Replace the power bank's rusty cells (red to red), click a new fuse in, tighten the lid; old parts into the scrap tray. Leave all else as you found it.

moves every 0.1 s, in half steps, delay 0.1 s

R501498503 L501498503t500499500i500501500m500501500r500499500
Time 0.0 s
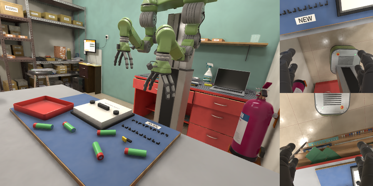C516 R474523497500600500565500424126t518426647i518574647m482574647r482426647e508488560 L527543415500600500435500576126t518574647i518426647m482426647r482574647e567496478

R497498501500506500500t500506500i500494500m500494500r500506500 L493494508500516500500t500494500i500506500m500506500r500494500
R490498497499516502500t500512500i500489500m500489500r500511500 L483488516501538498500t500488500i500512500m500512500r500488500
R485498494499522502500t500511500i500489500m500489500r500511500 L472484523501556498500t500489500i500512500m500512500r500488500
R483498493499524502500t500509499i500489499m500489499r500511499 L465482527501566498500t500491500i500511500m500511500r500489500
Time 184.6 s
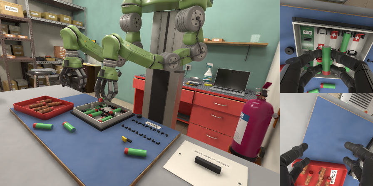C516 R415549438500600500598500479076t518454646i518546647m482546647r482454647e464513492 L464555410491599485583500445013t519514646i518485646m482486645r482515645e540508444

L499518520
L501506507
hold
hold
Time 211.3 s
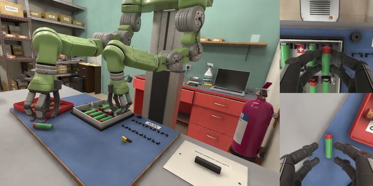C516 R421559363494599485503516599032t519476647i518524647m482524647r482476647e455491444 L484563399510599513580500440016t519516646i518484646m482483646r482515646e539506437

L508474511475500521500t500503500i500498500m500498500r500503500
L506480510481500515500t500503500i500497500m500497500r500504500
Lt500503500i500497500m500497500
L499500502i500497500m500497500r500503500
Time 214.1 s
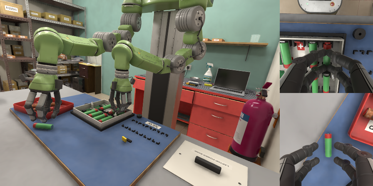C516 R422559364494599484503516599032t519476647i518524647m482524647r482476647e454490444 L483563399499600499580500440000t519506646i518493647m482495646r482508646e547510443

hold
hold
R498518499 L506514506t500496498i500510496m500505498r500492497
R498534499500502500500 L506502506t500505500i500499498m500495500r500501499
R497534501 L507486504t500514500i500487499m500485501r500512500
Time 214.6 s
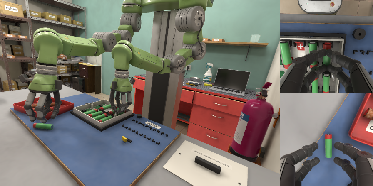C516 R422561363494599485503516599032t519476647i518524647m482524647r482476647e454490444 L483563399499600500580500440000t519506646i518494647m482495646r482508646e547510443

R501520503 L506472501t500517500i500483499m500481501r500516500
R502510505 L506456489497496501500i500483500m500485501r500514501
R503504504 L509456480497490501500i500491500
R503502504500500500500 L506472485
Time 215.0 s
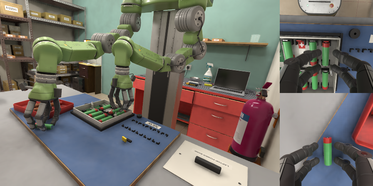C516 R421567363494599485504515599032t519476647i518524647m482524647r482476647e454492443 L484559399500600500580500440022t519520646i518482646m482481646r482519646e547508443

hold
L500498500
R501500503
hold
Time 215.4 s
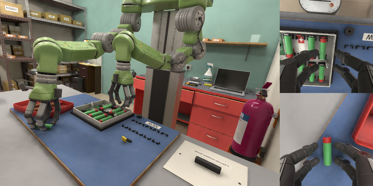C516 R421567363494599485504515599032t519476647i518524647m482524646r482476647e454491443 L485554396500600499582500443031t519524646i518476646m482476647r482523647e546506442

Rt500503500i500497500m500498500r500503500 L503500495500498500500
Rt500508500i500491500m500492500r500509500 L511498463497486501500
Rt500512500i500488500m500489500r500512500 L518496428496472503500
Rt500511500i500489500m500488500r500511500 L523496408494466503500
